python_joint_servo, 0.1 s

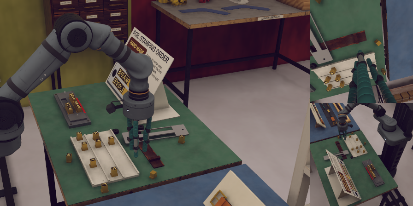R joints 71 -72 40 92 -15 56 -41, 515 -143 59, -1 0 -100, 46 -89 -1, 36. Torso joints 742. Base. Camera 80 -1230 853, 37 81 -47, 91 -40 2
arm.servo_j([1.236, -1.250, 0.701, 1.612, -0.260, 0.984, -0.722])
arm.gripper.move(0.036)
torso.move(0.742)
base.move(0.000, 0.000, 0.000)

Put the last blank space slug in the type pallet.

arm.servo_j([1.255, -1.152, 0.765, 1.497, -0.286, 1.038, -0.902])
